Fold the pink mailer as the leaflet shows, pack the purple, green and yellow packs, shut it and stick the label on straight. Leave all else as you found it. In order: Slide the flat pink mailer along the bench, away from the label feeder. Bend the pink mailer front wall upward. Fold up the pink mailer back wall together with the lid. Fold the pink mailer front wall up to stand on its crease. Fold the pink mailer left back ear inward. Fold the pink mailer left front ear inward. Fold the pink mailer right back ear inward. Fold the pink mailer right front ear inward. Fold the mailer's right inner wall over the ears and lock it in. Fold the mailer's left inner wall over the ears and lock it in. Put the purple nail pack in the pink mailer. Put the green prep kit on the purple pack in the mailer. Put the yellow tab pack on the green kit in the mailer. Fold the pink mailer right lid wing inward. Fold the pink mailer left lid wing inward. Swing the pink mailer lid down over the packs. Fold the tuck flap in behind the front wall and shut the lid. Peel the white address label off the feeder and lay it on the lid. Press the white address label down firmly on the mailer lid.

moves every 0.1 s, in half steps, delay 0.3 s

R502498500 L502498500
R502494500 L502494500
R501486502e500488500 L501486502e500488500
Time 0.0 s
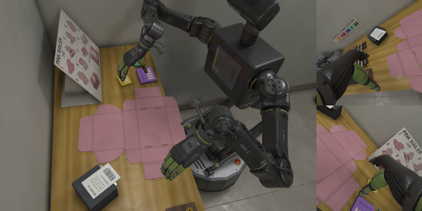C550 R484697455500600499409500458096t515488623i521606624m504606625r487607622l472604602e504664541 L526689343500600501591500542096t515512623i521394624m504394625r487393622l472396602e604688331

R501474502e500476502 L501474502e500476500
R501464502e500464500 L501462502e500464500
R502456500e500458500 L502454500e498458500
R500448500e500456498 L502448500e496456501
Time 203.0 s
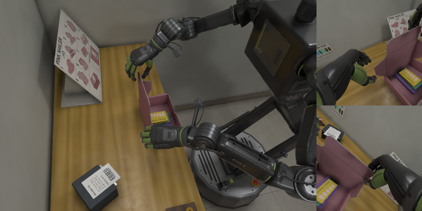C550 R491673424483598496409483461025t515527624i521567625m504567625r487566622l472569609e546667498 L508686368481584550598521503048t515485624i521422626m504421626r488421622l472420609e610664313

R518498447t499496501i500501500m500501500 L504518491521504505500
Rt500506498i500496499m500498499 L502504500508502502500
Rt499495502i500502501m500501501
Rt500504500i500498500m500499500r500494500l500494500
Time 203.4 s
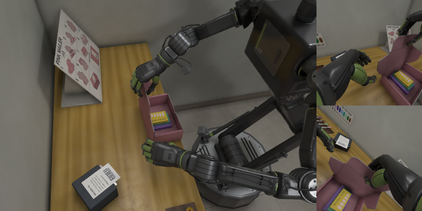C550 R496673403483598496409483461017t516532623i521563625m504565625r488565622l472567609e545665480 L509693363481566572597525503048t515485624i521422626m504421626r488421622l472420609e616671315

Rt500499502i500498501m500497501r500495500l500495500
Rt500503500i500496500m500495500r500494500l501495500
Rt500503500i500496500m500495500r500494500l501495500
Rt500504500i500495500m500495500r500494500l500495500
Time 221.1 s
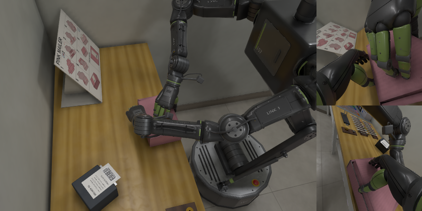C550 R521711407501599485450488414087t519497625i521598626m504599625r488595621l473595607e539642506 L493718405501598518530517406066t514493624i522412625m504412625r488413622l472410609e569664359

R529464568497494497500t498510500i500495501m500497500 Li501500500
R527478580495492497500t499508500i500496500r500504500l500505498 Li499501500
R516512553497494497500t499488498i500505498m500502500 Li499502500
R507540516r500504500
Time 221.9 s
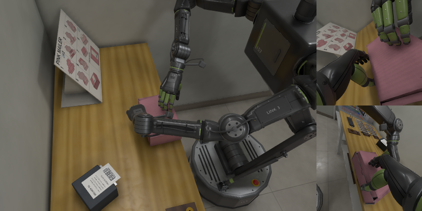C550 R528709423505598482454487412083t515500625i521597626m504598625r488599622l472599605e545639522 L493718406501598518529517406066t514493624i521412625m504412625r488413622l472410609e569664359

R503512497
R503526495m501501500 L502498499
R505520497m501501500 L500498498
R504504499502500500500
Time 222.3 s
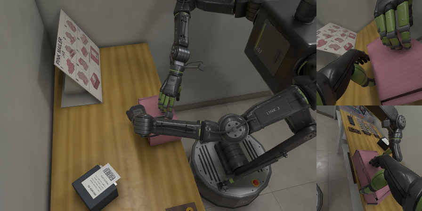C550 R528711423505598482454487412090t515495624i521599625m504599625r488600622l472600605e545641522 L493718406501598518529517406066t514493624i521413625m504412625r488413622l472410609e569664359

R504482499
R502458499
R500442498
R502444499
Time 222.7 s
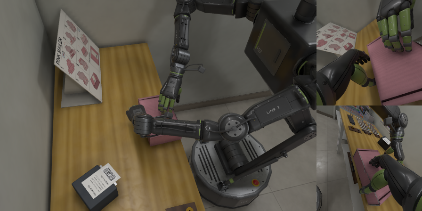C550 R528714422504598482454486412090t515494624i521599625m504599625r488600622l472600605e546643522 L493718406501598518529517406066t514493624i521413625m504412625r488413622l472410609e569664360

R504464499m499499500
R502486499
hold
hold
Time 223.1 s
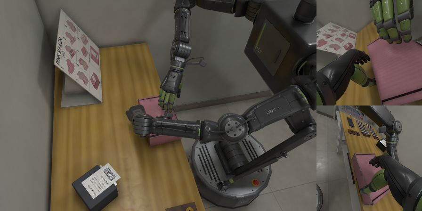C550 R528704422505598483454487412090t515494624i521599625m505600625r488600622l472600605e545636523 L493718405501598518529517406066t514493624i521413625m504412625r488413622l472410609e569664359

hold
hold
R504498499 L504496499
hold
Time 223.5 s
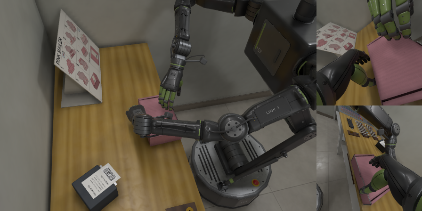C550 R528702422505598483454487412090t515494624i521599625m504599625r488600622l472600605e545635523 L493718405501598518529517406066t514493624i521413625m504412625r488413622l472410609e569664359

hold
R502498499
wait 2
R484496515501488502500t500505500i500494500m500495500r500495500l500498501e497466497 L501478496
R464492531503476505500 L496458493
R453486536501476504500t500505500i500494500m500495500r500495500l500498501e503454505 L492452490e494484499
R455488535501476504500t500505500i500494500m500495500r500495500l500498501e507498514 L494454492e490478500
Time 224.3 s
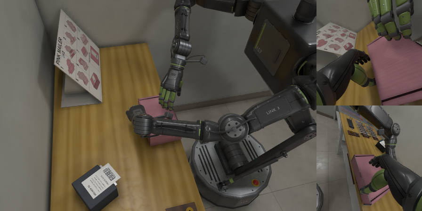C550 R528702422505598483454487412090t515494624i521599625m504599625r488600622l472600605e545635523 L493718405501598518529517406066t514493624i521413625m504412625r488413622l472410609e569664359

R459488534501476506500t500505500i500494500m500495500r500495500l500497501 L495456495e488472497
R475490521499484504500t500505500i500494500m500495500r500495500l500497501 L499468498e491476494
Rt500505500i500494500m500495500r500495500l500498501 Le494482492
R502498500500498500500t500505500i500494500m500495500r500495500l500493502 Le492478492
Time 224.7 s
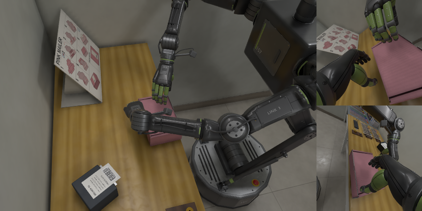C550 R518701429504599485469487406077t515500624i521591625m504593625r488594621l472597606e546628525 L491709404501598518529517406066t514493624i521413625m504412625r488413622l472410609e568661358

Rt500505500i500494500m500495500r500495500l500489502
Rt500504500i500495500m500495500r500495500 L502496499e492480498
Rt500504500i500495500m500495500r500495500l500494500 Lt501498500i500502500m500501500r500501500l500501500e491476496
R487496511501492502500t500504500i500495500m500495500r500495500l500494500 L501496488501492504500t501487500i500513500m500512500r500512500l500513500
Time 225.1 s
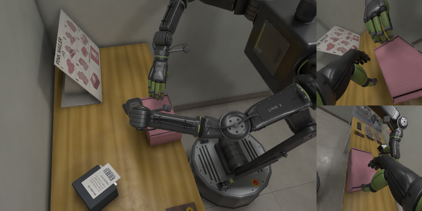C550 R514700433503599485477486404063t515507624i521583625m504587625r488587621l472593608e547631526 L491706404501598518529517406066t514493624i521413625m504412625r488413622l472410609e567656355

R462490530503478505500t500504500i501495500m500495500r500495500l500494500 L503496476504478511500
R449486542503468505500t500504500i501496500m500495500r500495500l500494500 L505494470507470516500t500488500i500512500m500512500r500512500l500511500e543514422
R447486543503466507500t500504500i500496500m500495500r500495500l500494500 L505494468509468516500t500491500i500505500r500505500l500505500
R445486543503466507500t500504500i500496500m500495500r500495500l500494500 L505494470509468516500t500498500i500504500m500504500r500505500l500505500
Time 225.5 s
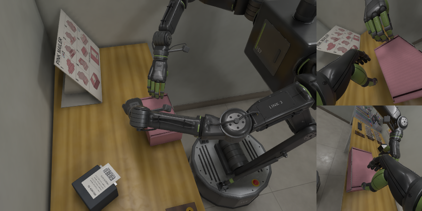C550 R513700434503599486479487403052t515512624i520577625m504581625r488581621l472582609e547632527 L490706403500598518531517407059t515490624i521417625m504415625r488415622l473414609e567653351

R444488547503466507500t500504500i500496500m500495500r500495500l500494500 L505494470506468518500t500498500i500503500m500504500r500504500
R459490534501476504500t500505500i500496500m500495500r500495500l500495500 L504494472504468517500i500501500m499500500
R485494513501490502500t500505500i500496500m500495500r500495500l500495500 L504496472506468518500t500494499i500503500m500501500
Rt500505500i500496500m500495500r500495500l500495500 L502496472507470516500t500498500i500501500
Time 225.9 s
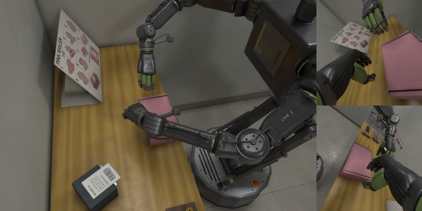C550 R500697444501599489503489401042t515516624i521572625m504575625r488575622l472574609e546637525 L490705396484596522550527418035t515477624i521428625m504427625r488427622l473426609e576655335

Rt500505500i500496500m500495500r500495500l500495500 L503496476505472513500t500495499i500503500m500502500
R502498500500500500500t500505500i500496500m500495500r500495500l500495500 L503494480505474513500t500499500i500501500m500500501
Rt500505500i500496500m500495500r500495500l500495500 L504494482505476513500t500501500i500499500m500499500
Rt500505500i500496500m500495500r500495500l500495500 L503496480505474513500m500501500
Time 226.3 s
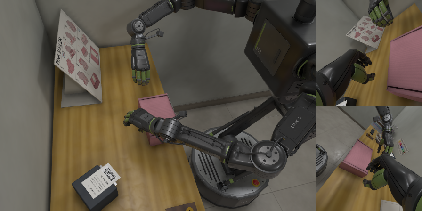C550 R495696448501600490515490402031t515522624i521567625m504568625r488569622l472567609e545638522 L490704390467592520564537433029t515474624i521431625m504429625r488430622l473428609e584654325

Rt500505500i500496500m500495500r500495500l500495500 L502496476505472515500
Rt500505500i500496500m500495500r500495500l500495500 L500496471507470516500
Rt500505500i500495500m500495500r500495500l501495500 L501496469506466518500
Rt500505500i500495500m500495500r500495500l501495500 L501496469504466517500
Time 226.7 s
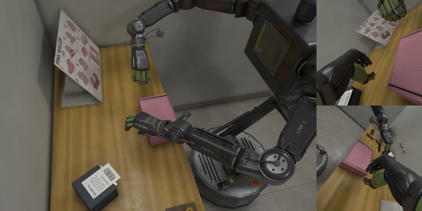C550 R495696448501600490515490402020t515527624i521562625m504562625r488563622l472561609e545638522 L490703386454587516571547447029t515474624i521431625m504429625r488430622l473428609e591661323

Rt500505500i500495500m500495500r500495500 L500496471504466517500
Rt500505500i500495500m500495500r500495500l500498500 L500496473504468517500
Rt500505500i500495500m500496500r500496500 L500496473504468517500
Rt500505500 L500494475504468517500
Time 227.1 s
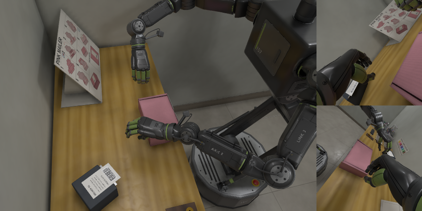C550 R495696448501600490515490402008t515533625i521557625m504556625r488556622l473555609e545638522 L489702380441580508575558468030t515475624i521430625m504430625r488430622l473428609e602680330

Rt500505500 L500496475506466518500
Rt500505498i500497499m500498499 L500496473506466518500
Rt500508497i499495498m500498499 L498498473504466517500e512534597
Rt500505498i499496498 L496500472504468517500
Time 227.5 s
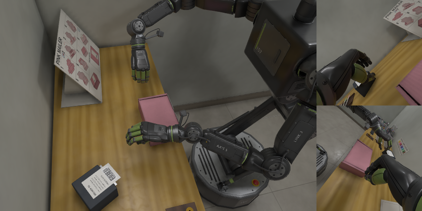C550 R495696448501600490515490402000t515539625i521551626m504551626r488551622l472553609e545638522 L488701373431572496572568489030t515475624i521430625m504430625r488430622l473428609e609695344

Ri499497499 L491506469504470517500e493514603
Rt501504499i500497499 L486512464503470515500e480504594
L478520460503474513500e470492561
L461540454502486509500e456482494
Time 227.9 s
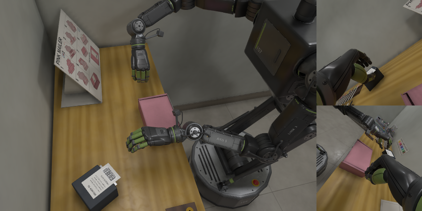C550 R495696448501600490515490402000t515541624i521551625m504550625r488551622l472553609e545638522 L487700366425563481563577510030t515475624i521430625m504430625r488430622l473428609e613703366

L455546453499494506500e449476443
L473526465e468482452
Le490492483
hold
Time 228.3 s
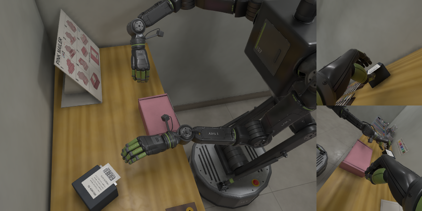C550 R495696449501600490515490402000t515541624i521551626m504549625r488551622l472553609e545638521 L481706358424558470553582522030t515475624i521430625m504430625r488430622l473428609e607702376

hold
hold
hold
L500498498
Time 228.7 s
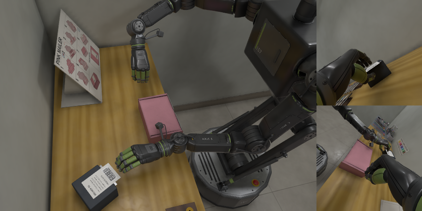C550 R495696448501600490515490402000t515541624i521551626m504549625r488551622l472553609e545638522 L477710353424556468552583522030t515475624i521430625m504430625r488430622l473428609e603700370

L500498498
hold
hold
L486502489500500498500e480488481
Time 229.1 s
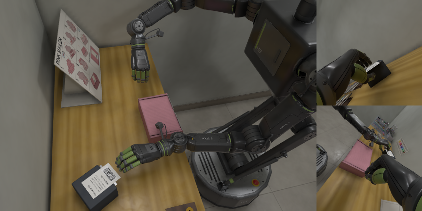C550 R495696448501600490515490402000t515541624i521551626m504549625r488551622l472553609e545638522 L477710353424557468552582522030t515475624i521430625m504430625r488430622l473428609e603700370

L472504477e465476465
L470502470502500499500e464474469
L475500474
Rt500503499i500497499 L478498479
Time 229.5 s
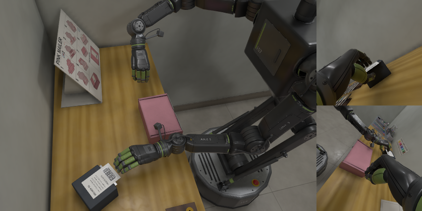C550 R495696449501600490515490402000t515541624i521551626m504549625r488551622l472553609e545638522 L474711352424557468553582522030t515475624i521430625m504430625r488430622l473428609e601699369

L483496484
L492496490
hold
Rt501504499i499497499
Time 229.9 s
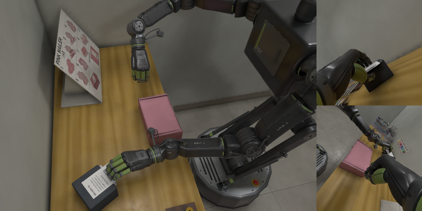C550 R495696448501600490515490402000t515541624i521551626m504549625r488551622l472553609e545638522 L468712346425558469553582523030t515475624i521430625m504430625r488430622l473428609e594694364

Lt500497500i500504500m500505500r500505500l500505500
hold
Lt500497500i500504500m500505500r500505500l500505500
Lt500497500i500505500m500505500r500505500l500505500
Lm500505500r500505500l500505500
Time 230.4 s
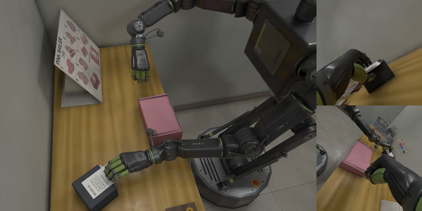C550 R495696448501600490515490402000t515541624i521551626m504549625r488551622l472553609e545638522 L468712346425558469553581523026t515474624i521432625m504433625r488432622l473431609e593693363

Lt500497500i500505500m500505500r500505500l500505500
Lt499497500i500505500m500505500r500506500l500505500
Lt499497500i500505500m500505500r500505500l500505500
Lt500497500i500505500m500505500r500506500l500505500
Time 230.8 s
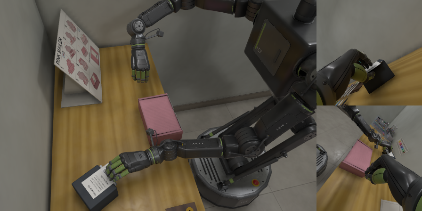C550 R495696448501600490515490402000t515541624i521551626m504549625r488551622l472553609e545638522 L468712346425558469553581523017t516471624i521438625m504439625r488439622l473437609e593693363

Lt500496500i500505500m500505500r500506500l500505500
Lt500496500i500505500m500505500l500505500
Lt500496501i500505500m500500499
Lt500495500i500503500
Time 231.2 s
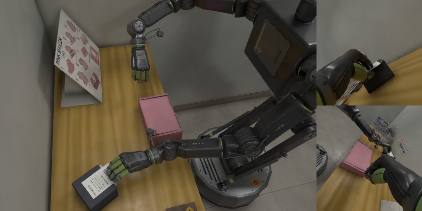C550 R495696448501600490515490402000t515541624i521551626m504549625r488551622l472553609e545638522 L468712346425558469553581523008t515467624i521444625m504445625r488445622l473443609e593693363

Lt501495499i500503499m500503499r500504500l500504500
L500496498t501492497i500505498m500504499r500502499
Ri500497499 L502482499r500503499
L507464504500500500500t501492498i500507498m500505499r500503499e508506502
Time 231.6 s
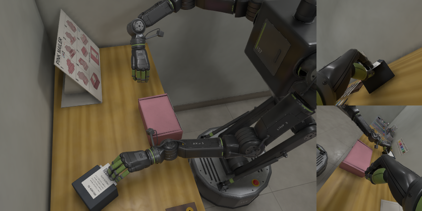C550 R495696449501600490515490402000t515541624i521551626m504549625r488551622l472553609e545638522 L468711346425558469553582523005t515466625i521446626m504445625r488448622l473447609e593693363

L519444515i499508497r500501499l500501500e520512494
L533426526t501493498m500504499r500501500e527512480
Rt500503499 L541418534t501491497i499507497m501504498r500501500e526504459
L546422541500502502500t501490497m501505498e524500456
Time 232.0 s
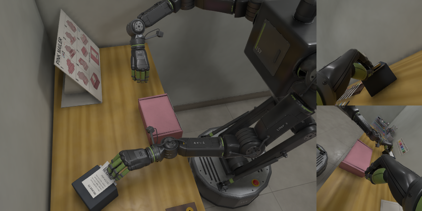C550 R495697448501600490515490402000t515541624i521551626m504549625r488551622l472553609e545638522 L468706346425558469553582523000t515461624i521449625m504449625r487452621l473450609e594693363

Rt501504499 L552452559501508504500t501489496i500507497e534512479
L554482576504514507500t501488496i500508497r501502499
L558494585506518508500t501487495i499509497
L558494585504518509500t501486495m500506497e544520504
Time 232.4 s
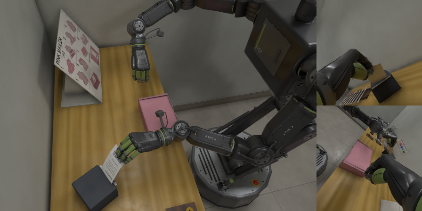C550 R495696448501600490515490402000t515541624i521551626m504549625r488551622l472553609e545638522 L478690355423557470552582522000t515461624i521450625m504450625r487453621l473451609e600695356

L557496583504518509500e540516503
L555496581504518509500e540516511
L555496581504518509500t502485494i500510496e541516518
L555498582506518510500e540516522
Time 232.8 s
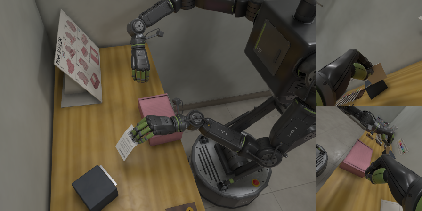C550 R495696449501600490515490402000t515541624i521551626m504549625r488551622l472553609e545638522 L490689374417553482550585518000t515461624i520450625m504451625r488454621l473451609e611700357

L553498582506518510500e538514523
L553498582504518509500e529508509
L553498580504518507500e519502496
L554498578504518507500e520504503
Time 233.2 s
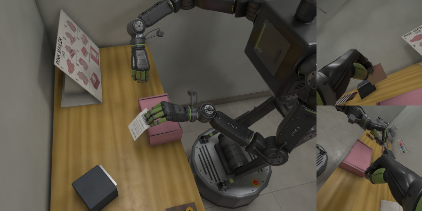C550 R495696448501600490515490402000t515541624i521551626m504549625r488551622l472553609e545638521 L502688393412548496547587515000t515461624i522450625m504451625r488455620l473451609e620704360

Rt500503499 L554500578504518509500e524508514
L548500575504516509500e521506517
L528498546503510505500e512502511
Rt501504499 L509498512
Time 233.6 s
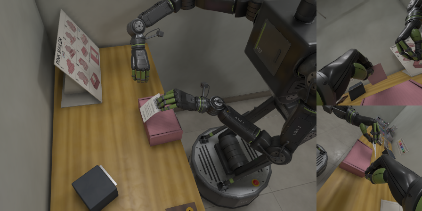C550 R495696448501600490515490402000t515541624i521551626m504549625r488551622l472553609e544638521 L514688411410542509543589512000t515461624i522450625m504451625r488455620l473451609e626706362

hold
hold
Lt501486495m501507497
hold
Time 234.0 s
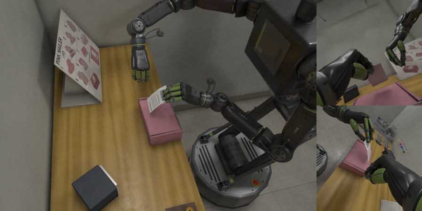C550 R495696449501600490515490402000t515541624i521551626m504549625r488551622l472553609e544638521 L519688420409539515541591511000t515461624i522450625m504451625r488455620l473451609e629706365

hold
hold
hold
hold
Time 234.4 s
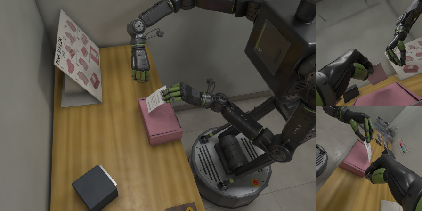C550 R495696449501600490515490402000t515541624i521551626m504549625r488551622l472553609e544638521 L519688420409539515541590511000t515461624i522450625m504451625r488455620l473451609e629706364

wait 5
Rt500503499
hold
Lm501507496
hold
hold
hold
hold
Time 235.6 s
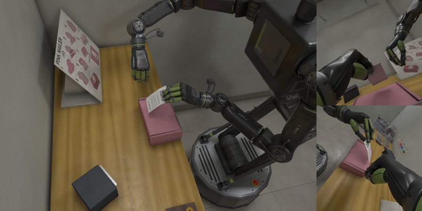C550 R495696449501600490515490402000t515541624i521551626m504549625r488551622l472553609e544638521 L519688420409539515541590511000t515461624i522450625m504451625r488455620l473451609e629706364

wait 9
Lm500508495
hold
hold
hold
hold
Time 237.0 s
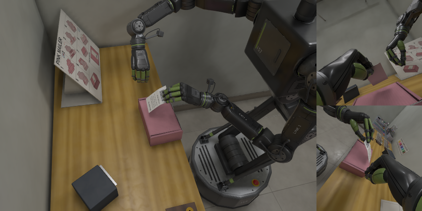C550 R495696449501600490515490402000t515541624i521551626m504549625r488551622l472553609e544638521 L519688420409539515541590511000t515461624i522450625m504452625r488455620l473451609e629706364

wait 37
Lt500486495
hold
hold
hold
hold
hold
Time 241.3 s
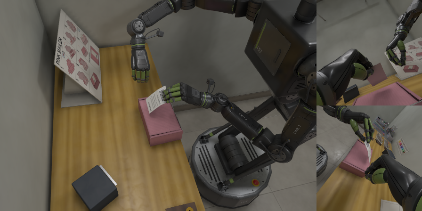C550 R495696449501600490515490402000t515541624i521551626m504549625r488551622l472553609e544638521 L519688420409539515541590511000t515461624i522450625m503452625r488455620l473451609e629706364

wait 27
Lt499486495i498511495m502507496
hold
hold
Li499509496m500506497
hold
hold
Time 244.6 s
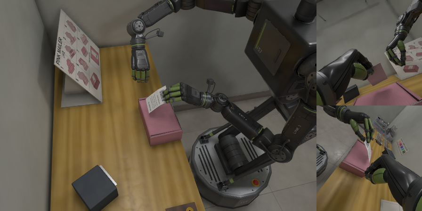C550 R495696449501600490515490402000t515541624i521551626m504549625r488551622l472553609e544638521 L519688420409539515541590511000t515462624i521451625m505452625r488455620l473451609e629706364

hold
hold
hold
hold
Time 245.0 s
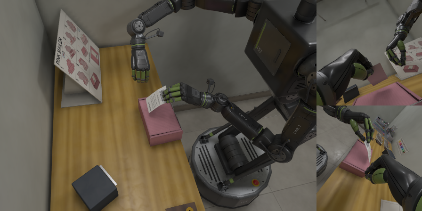C550 R495696449501600490515490402000t515541624i521551626m504549625r488551622l472553609e544638521 L519688420409539515541590511000t514461624i520451625m504452625r488455620l473451609e629706364

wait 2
L502510500493498503500
L500522500486496507500
L498524500484496509500
L498522500486496509500t501486495i500508497m501507496
L500518498493496504500
L500516498498498501500
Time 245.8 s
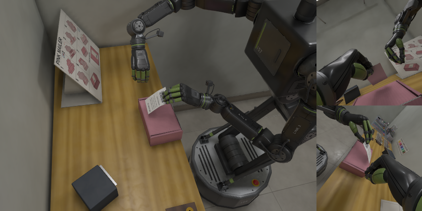C550 R495696449501600490515490402000t515541624i521551626m504549625r488551622l472553609e544638521 L519690420408538512539592507000t514461624i520450625m504452625r488455620l473451609e629706364

L502516500
L504516499
L510520500
L518530502
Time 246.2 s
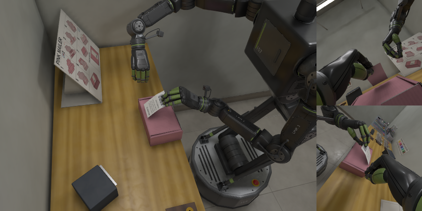C550 R495696449501600490515490402000t515541624i521551626m504549625r488551622l472553609e544638521 L518695420407535507535594502000t515461624i521450625m505452625r488455620l473451609e628706364

L518534502
L514532501
L508518500
L504506501
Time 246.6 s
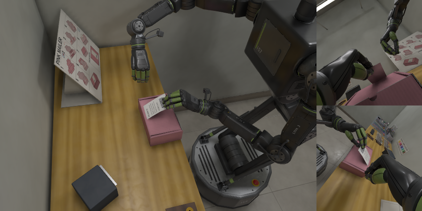C550 R495696449501600490515490402000t515541624i521551626m504549625r488551622l472553609e544638521 L520701420407535507535594502000t515461624i521450625m505452625r488455620l473451609e629706363

hold
hold
hold
hold
